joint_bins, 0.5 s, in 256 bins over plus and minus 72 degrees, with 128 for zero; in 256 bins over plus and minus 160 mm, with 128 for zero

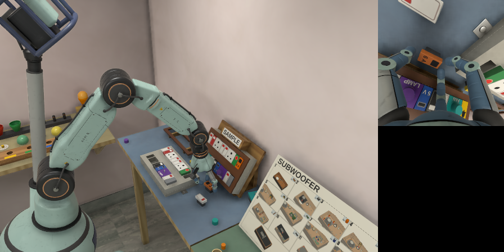R joints 3 24 102 6 35 -110, 508 -19 834, 15 4 -99, -22 98 1, 49, tips 0 -62 146, 15 9 146, -15 9 147. Torso joints 177. Base. Camera 60 -991 1735, 31 80 -51, 93 -38 -2

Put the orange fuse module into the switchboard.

128 128 128 128 128 128 33 128 143 128 119 123 128 136 123 127 128 128 128 128
